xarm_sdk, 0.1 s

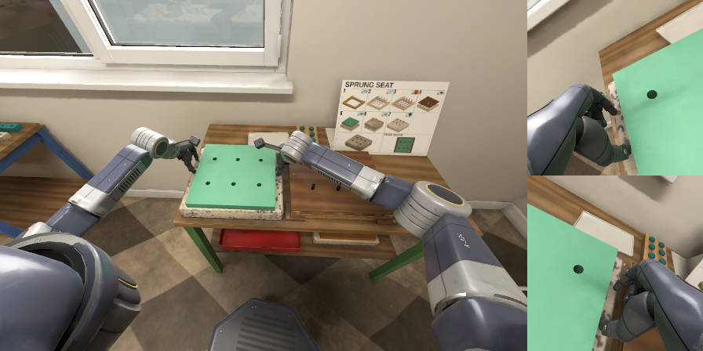R 605 54 73, -1 15 -99, 100 3 0, 32, tips 15 14 124, 15 79 126, 6 43 74, -10 40 66, -21 39 59. L 556 373 74, 4 -14 -99, -96 -28 0, 32, tips 15 -14 124, 15 -79 125, 6 -44 75, -10 -40 66, -21 -39 60. Base. Head 11 50. Camera 110 17 611, 63 12 -77, 19 -98 0
right.set_servo_cartesian([605.3, 53.8, 73.3, -179.9, -8.8, 91.9])
right.set_gripper_position(284)
right.move_thumb(14.8, 14.3, 124.2)
right.move_index(15.1, 79.3, 125.6)
right.move_middle(6.2, 43.4, 74.0)
right.move_ring(-9.8, 40.1, 66.0)
right.move_little(-21.5, 38.7, 59.4)
left.set_servo_cartesian([556.2, 372.6, 74.5, 179.8, -8.4, -73.9])
left.set_gripper_position(283)
left.move_thumb(14.6, -14.5, 124.5)
left.move_index(15.3, -79.0, 125.4)
left.move_middle(6.0, -43.8, 74.5)
left.move_ring(-9.9, -39.9, 66.1)
left.move_little(-21.3, -39.3, 59.6)
base.move(0.0, 0.0, 0.0)
head.move(11.2, 49.8)

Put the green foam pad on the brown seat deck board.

right.set_servo_cartesian([605.5, 53.5, 72.6, -180.0, -8.8, 92.0])
right.set_gripper_position(286)
right.move_thumb(14.8, 13.8, 124.2)
right.move_index(15.2, 79.5, 125.6)
right.move_middle(6.2, 43.4, 73.8)
right.move_ring(-9.8, 40.2, 66.5)
right.move_little(-21.3, 38.7, 59.4)
left.set_servo_cartesian([555.9, 372.5, 73.7, 179.7, -8.4, -73.9])
left.set_gripper_position(284)
left.move_thumb(14.4, -14.4, 124.5)
left.move_index(15.3, -78.8, 125.3)
left.move_middle(6.0, -43.8, 74.6)
left.move_ring(-9.7, -40.0, 66.6)
left.move_little(-21.0, -39.1, 60.4)
base.move(0.0, 0.1, 0.0)
